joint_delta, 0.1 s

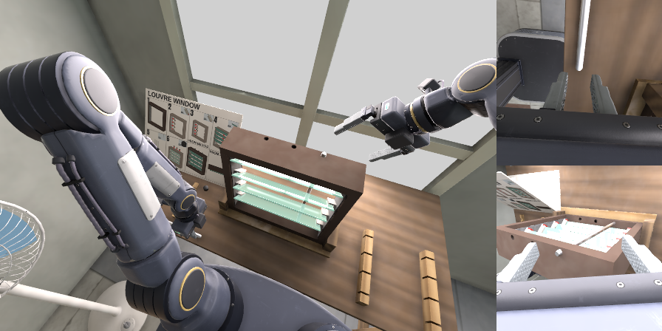R joints 9 20 33 86 -1 67 -164, 476 -67 379, 11 54 -84, 10 -84 -53, 110. L joints 7 18 -23 145 -48 13 108, 234 295 64, 0 -2 -100, 100 0 0, 30. Torso joints 503. Base. Camera 42 30 751, 57 24 -78, 39 -92 0

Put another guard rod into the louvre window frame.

L480519476499477486525500 B500500500
